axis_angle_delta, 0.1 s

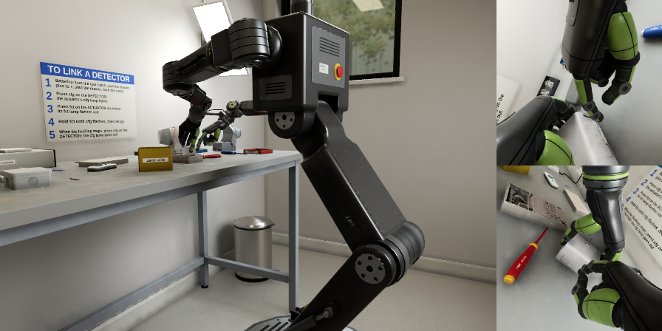R 598 -180 878, 5 11 -99, 42 90 12, 0, tips 33 77 95, 29 110 121, 6 40 64, -10 37 59, -22 38 55. L 619 -72 888, 11 21 -97, -90 43 -1, 75, tips 15 -3 124, 21 -93 126, 4 -93 125, -13 -93 122, -28 -97 106. Base. Camera -522 903 988, 64 -76 -12, -77 -64 -1

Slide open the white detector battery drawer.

right position: -0.6 1.8 -0.2; rotation: -0.87 0.48 0.13 3.8; thumb: 0.0 0.1 0.0; index: 0.0 0.1 0.0; middle: 0.0 0.0 0.0; ring: 0.0 0.0 0.0; little: 0.0 0.0 0.1
left position: -0.2 -0.1 -0.8; rotation: -0.31 0.91 -0.29 0.5; gripper: 6.0; thumb: 0.4 -4.6 -0.9; index: 0.0 2.7 -0.1; middle: 0.2 1.3 -0.1; ring: 0.0 0.7 0.1; little: -0.2 -0.1 -0.1
base: 0.0 0.0 0.0
